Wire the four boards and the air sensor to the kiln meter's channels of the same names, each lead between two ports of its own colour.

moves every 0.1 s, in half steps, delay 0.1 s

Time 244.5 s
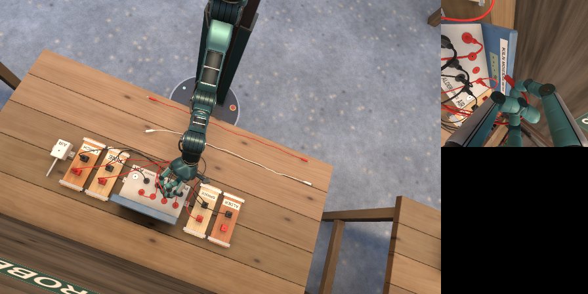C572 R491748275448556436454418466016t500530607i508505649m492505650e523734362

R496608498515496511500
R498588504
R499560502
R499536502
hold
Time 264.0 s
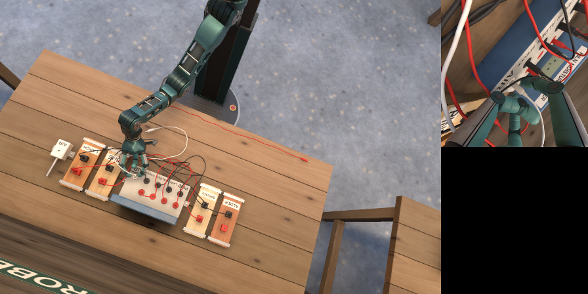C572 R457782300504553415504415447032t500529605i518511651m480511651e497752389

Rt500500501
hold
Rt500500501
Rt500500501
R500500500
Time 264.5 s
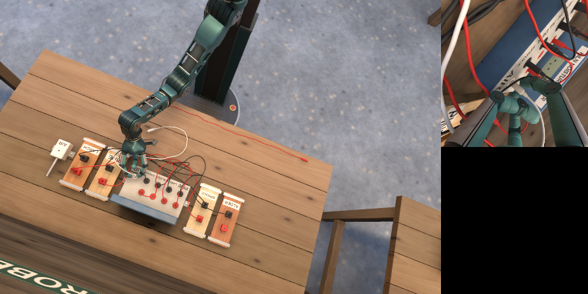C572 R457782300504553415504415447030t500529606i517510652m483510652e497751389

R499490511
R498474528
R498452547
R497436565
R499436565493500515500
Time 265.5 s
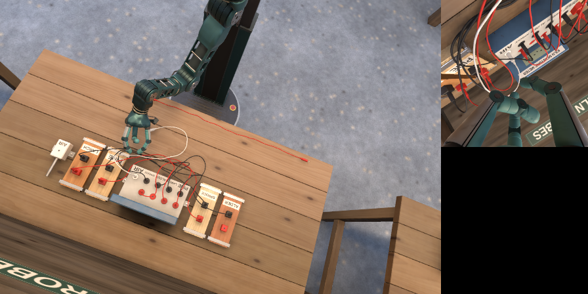C572 R458762322487538408544419461030t500529606i517510652m483510652e509767406

R535488549502490563500
R539496549509488561500
R543500546516486560500
R544502544521486560500
R542502543524486557500
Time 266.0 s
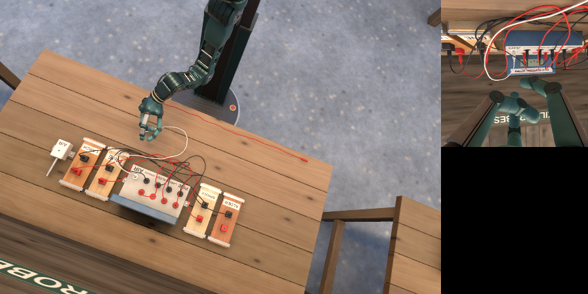C572 R468760335477537410584461462030t500529606i517510652m483510652e525775422

R540502543528486555500
R540504543531486552500
R541506541536486552500
R535514538539486549500
R530526536543488546500
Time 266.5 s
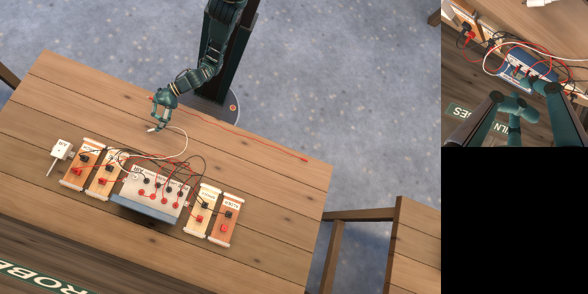C572 R478762346468549418595510469030t500529607i517510652m483510652e534776433

R521538532547490541500
R512546523549490538500
R504550515552492535500
R501554512552494535500
R498554510553494533500
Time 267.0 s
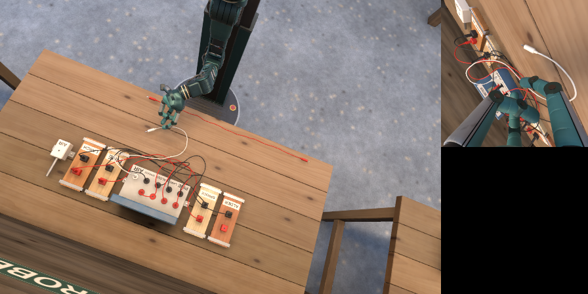C572 R481773353454567442585553493030t500529606i517510652m483510652e537776441

R496556509556496532500
R497550507548496529500
R497542505542498524500
R495536506528500515500
R496530505515500507500
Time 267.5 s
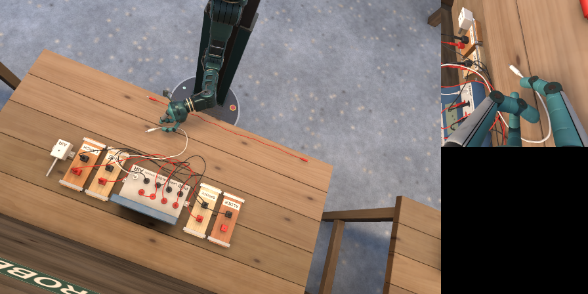C572 R479787356436572473568570524030t500529606i517510652m483510652e536776439

R498522504505500503500
hold
hold
hold
Ri496498501m504498500
hold
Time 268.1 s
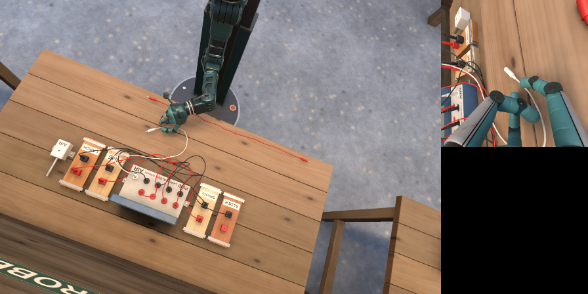C572 R479790357435572474567570526029t500529606i517510652m483510652e536776440

Ri497498500
hold
hold
hold
hold
hold
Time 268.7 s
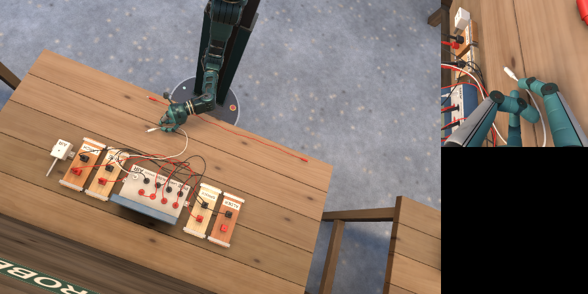C572 R479790357435572474567570526024t500529606i514508652m486508652e536776440

hold
R478504494501498498500
R459508488
R462514487
R476516489
R489520495
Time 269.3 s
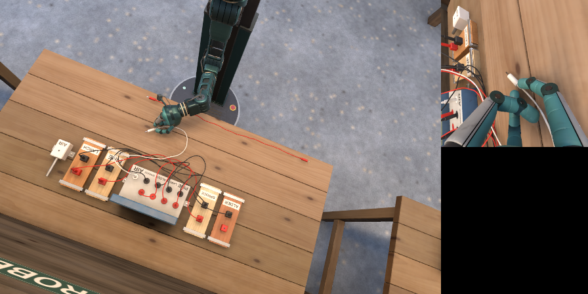C572 R472793354436572474567569527024t500529606i514508652m486508652e536776437

R496518498
hold
R499508502m499501501
Ri502501502m498501501
Ri503502503m497502502
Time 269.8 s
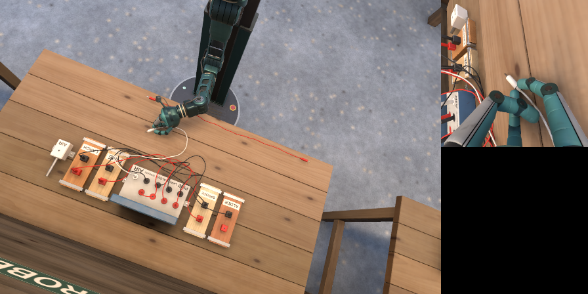C572 R472794354436572474567570527022t500529607i513507652m487507652e536776437

Ri491495498m509495498
Ri482490488m518490488
Ri484491489m516490489
Ri487494491m512494491
Ri488494492
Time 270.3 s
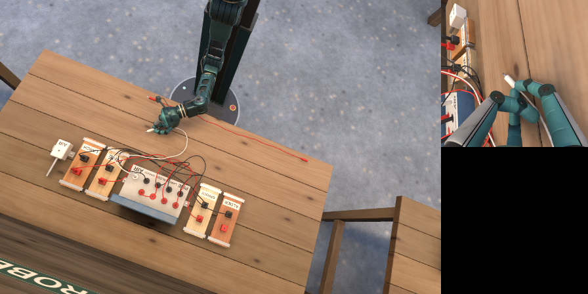C572 R472795354436572474567569527016t500529606i508505650m492505650e536776437

Ri489494493m511494493
Ri489495493m511494493
hold
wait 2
R500482500496500498500
R498464499491502496500
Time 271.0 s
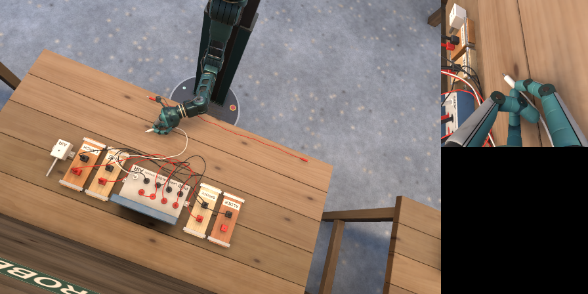C572 R472795354436572474567569527016t500529606i508505650m491505650e536776437

R497448501477506492500
R499442502463510485500
R499434502452514480500
R498430504446514478500
R495430502444514474500
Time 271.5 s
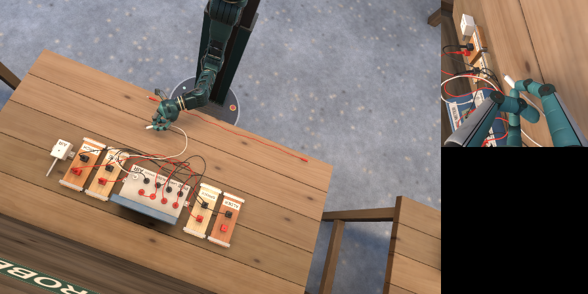C572 R472780354442569457577564500016t500529607i508505650m491505650e536776438

R490432502444514474500
R477438498445518475500
R462446496448522474500
R448454494451524473500
R439462494451526473500
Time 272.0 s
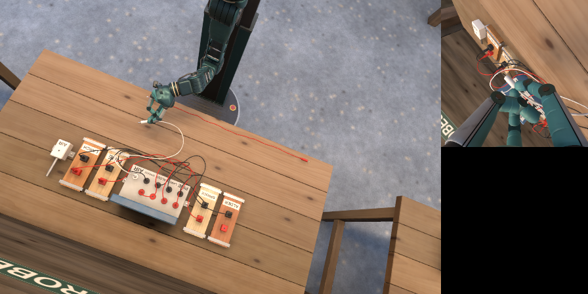C572 R466763353448554434585534461016t500529606i508505650m491505650e533776432

R431472492452528471500
R426478493452526469500
R425482492453526468500
R423484491456526467500
R421484490456526467500
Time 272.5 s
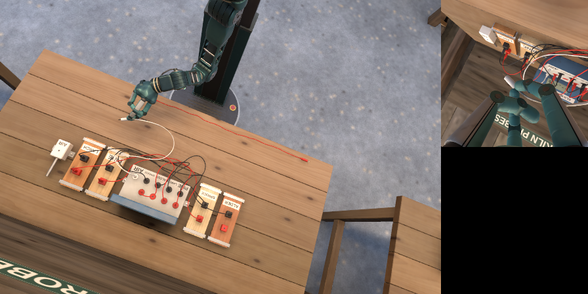C572 R447756351444538426576487436016t500529607i508505650m491505650e522774420

R419482489454526466500
R416482490455526464500
R416482490457526465500
R415482489459528464500
R413480489461528460500
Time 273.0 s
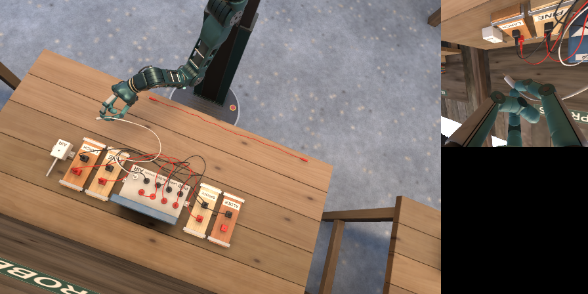C572 R427751349437527427551444435016t500529606i508505650m491505650e509769412

R408478489462528458500
R407480488465528457500
R405482487471528454500
R407488488479528451500
R425498490486524454500
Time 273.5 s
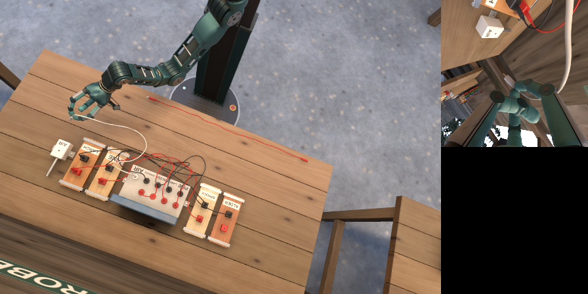C572 R402747346430530435507413452016t500529606i508505650m491505650e487754403

R446510493494518460500
R467514496500512471500
R481512498502508481500
R494508499501504489500
R498502499
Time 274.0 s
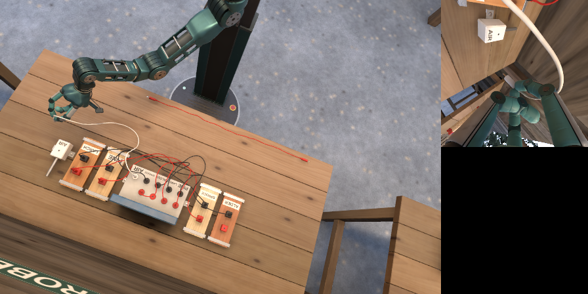C572 R388749344433549444471414459016t500529606i508505650m491505650e472736399

R500502500
hold
hold
hold
hold
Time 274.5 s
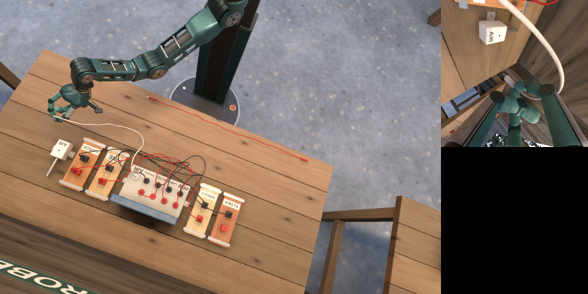C572 R388749344433549444471414459016t500529606i508505650m491505650e472736399

B501500500
B510500500
B525500500
B540500500
B546500500
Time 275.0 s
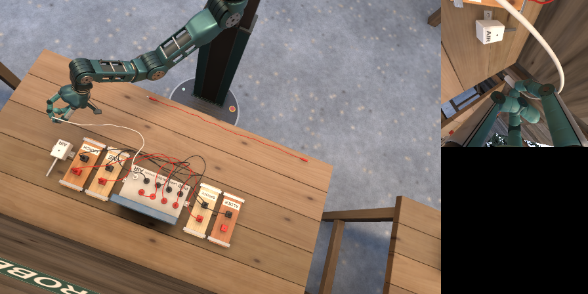C572 R386748339433549444471413460016t500529606i508505650m491505650e469736390

B543500500
B531500500
B515500500
hold
hold
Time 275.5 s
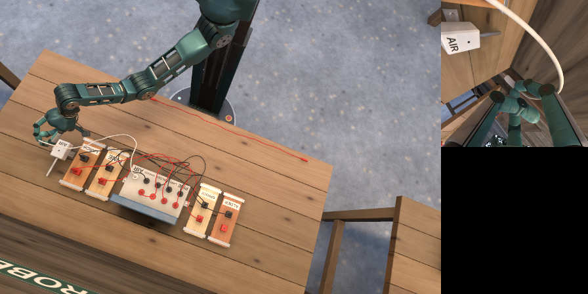C572 R380750321433550444471414459016t500529607i508505650m491505650e465736377

hold
hold
hold
hold
hold
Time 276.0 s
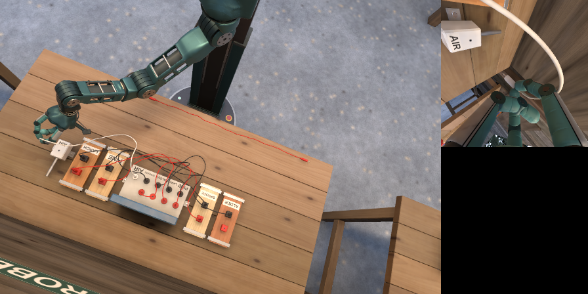C572 R380750322433549444471414459016t500529606i508505650m491505650e465736377

hold
hold
hold
hold
hold
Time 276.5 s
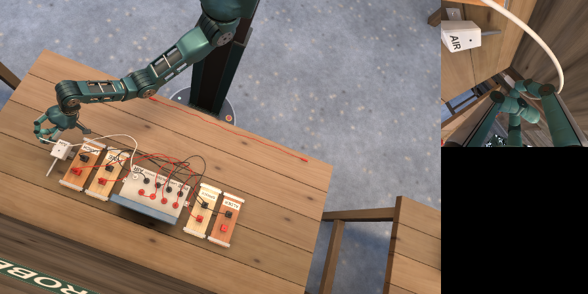C572 R380749323433549444471414459016t500529607i508505650m491505650e465736377

hold
R500512500501504489500
R498528499502508481500
R497548501503508475500
R499564502504508473500
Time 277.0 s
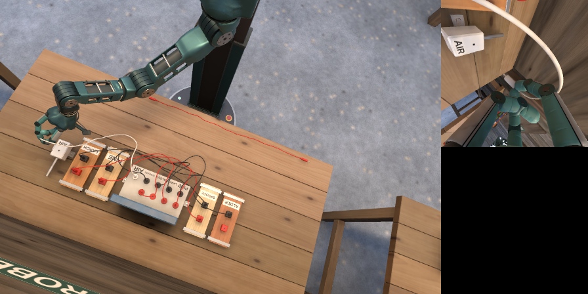C572 R380754323436556447462417459016t500529606i508505650m491505650e463732377

R501574503504504482500
R504580502
R504566502
R502544501
R500522500
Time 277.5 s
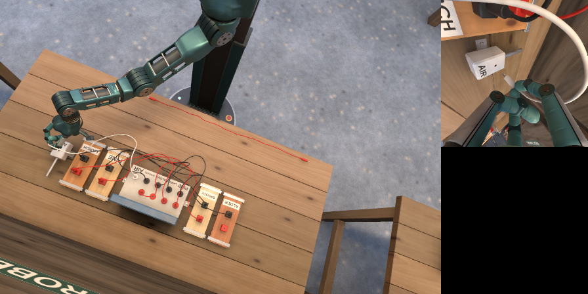C572 R381772323441563449452422459016t500529607i508505650m491505650e463733377

hold
hold
hold
R498506499502502496500
R496512498503502495500
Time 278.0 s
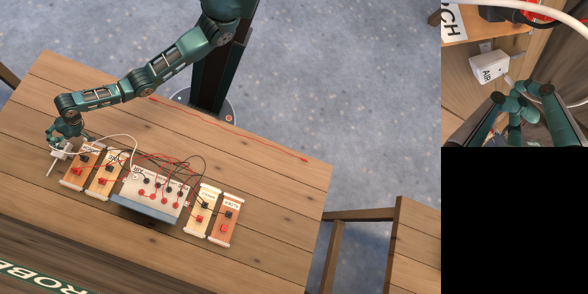C572 R381774323441563450452423459016t500529606i508505650m491505650e463733377

R499512497
R501508498
R500506500
R500508500
R502510501
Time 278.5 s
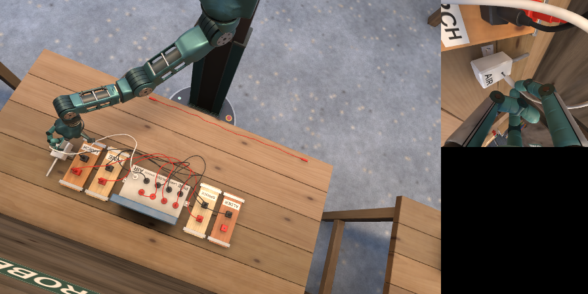C572 R380777323442565451450424459016t500529607i508505650m491505650e462731377

R502512501
hold
hold
hold
R500508500
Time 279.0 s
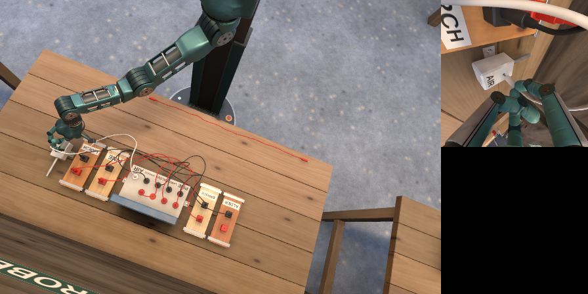C572 R380778323442565450450424459016t500529606i508505650m491505650e462732377

R500512500
R500516500
R502520501
R500520500
R502522501
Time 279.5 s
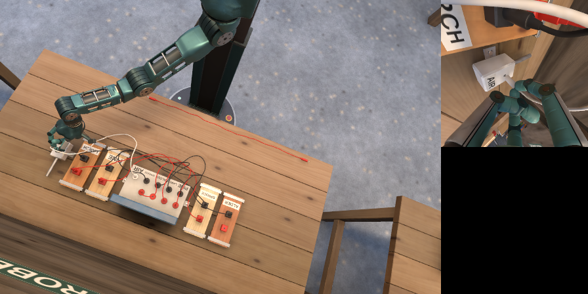C572 R380779323442564450451423459016t500529607i508505650m491505650e462732377

R502526501
R502530501
R502532501
R504536502
R502538501
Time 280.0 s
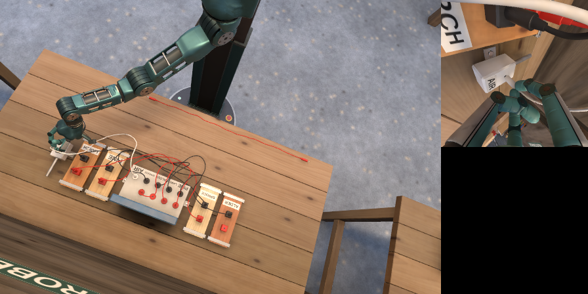C572 R380781323441563450451423459016t500529606i509505649m491505649e462732377

R502534501
hold
hold
hold
Ri509505499m491505499
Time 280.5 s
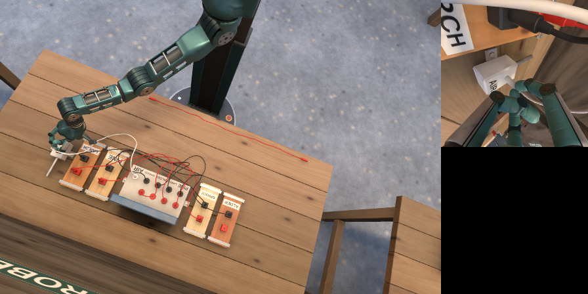C572 R380781323441563450452422460016t500529607i509505649m491505649e462732377

Rt500500498
Ri509505499m491505499
Ri509505500m491505500
Ri503502503m497502503
Rt500500501i500500504m501500504
